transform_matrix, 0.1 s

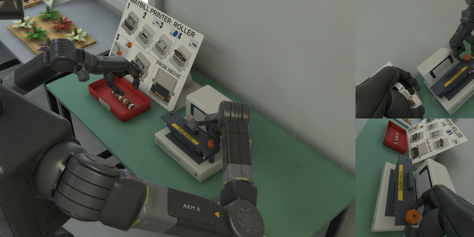R 514 -185 124, 0 -1 -100, 66 75 -1, 20, tips 15 22 124, 15 71 125, 7 44 68, -10 41 59, -22 41 53. L 462 87 242, 25 -24 -94, -83 44 -34, 30, tips 14 -24 124, 24 -69 125, 6 -69 125, -10 -40 66, -22 -39 60. Base. Camera -304 -647 1052, 61 44 -66, 58 -81 -1
right matrix: -0.749 0.662 -0.005 0.514 0.662 0.749 -0.009 -0.185 -0.003 -0.010 -1.000 0.124; gripper: 0.020; thumb: 0.015 0.022 0.124; index: 0.015 0.071 0.125; middle: 0.007 0.044 0.068; ring: -0.010 0.041 0.059; little: -0.022 0.041 0.053
left matrix: -0.494 -0.832 0.252 0.462 -0.865 0.441 -0.237 0.087 0.086 -0.336 -0.938 0.242; gripper: 0.030; thumb: 0.014 -0.024 0.124; index: 0.024 -0.069 0.125; middle: 0.006 -0.069 0.125; ring: -0.010 -0.040 0.066; little: -0.022 -0.039 0.060
base: 0.000 0.000 0.000

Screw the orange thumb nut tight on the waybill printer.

right matrix: -0.963 0.268 -0.003 0.515 0.268 0.963 0.000 -0.185 0.003 -0.001 -1.000 0.125; gripper: 0.014; thumb: 0.014 0.027 0.124; index: 0.015 0.067 0.125; middle: 0.006 0.044 0.074; ring: -0.010 0.041 0.066; little: -0.021 0.039 0.060
left matrix: -0.494 -0.832 0.252 0.462 -0.865 0.442 -0.237 0.087 0.086 -0.335 -0.938 0.242; thumb: 0.015 -0.024 0.124; little: -0.021 -0.039 0.060
